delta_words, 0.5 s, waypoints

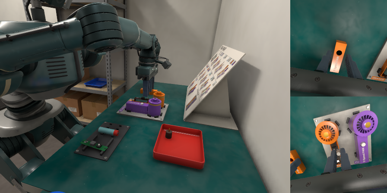R 14 246 653, 0 100 0, -27 0 -96, 11. L 42 280 820, 1 100 -1, -27 -1 -96, 38. Base. Camera 1114, 1 37 93, 100 -4 0

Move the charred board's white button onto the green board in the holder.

R left 57 up 13 near 129 cw 2 close 2 L left 22 up 39 near 83 tipaway 0 close 8 B500500500
